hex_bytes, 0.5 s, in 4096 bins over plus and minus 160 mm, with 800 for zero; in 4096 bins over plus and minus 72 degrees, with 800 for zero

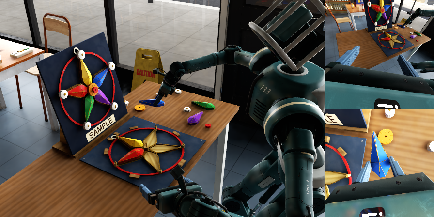R -43 892 1513, -49 87 9, 18 0 98, 52. L -9 685 703, -42 36 84, 91 13 40, 110. Base. Camera 975, -1 53 85, 100 1 0

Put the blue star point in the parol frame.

8D957688E6D78019FB8FD800800800800800800000800800800
